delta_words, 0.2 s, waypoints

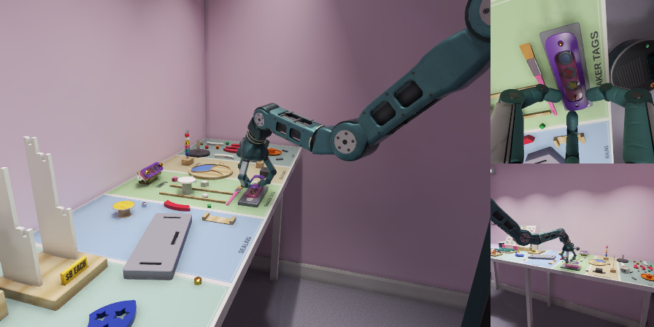R 29 379 984, -1 100 0, 52 0 -86, 38, tips 0 -26 138, 27 16 138, -21 12 136. Base. Camera 428, 1 30 95, 100 -3 0

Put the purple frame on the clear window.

R down 4 tipaway 0 close 14t500507497i491497496m503500499 B500500499
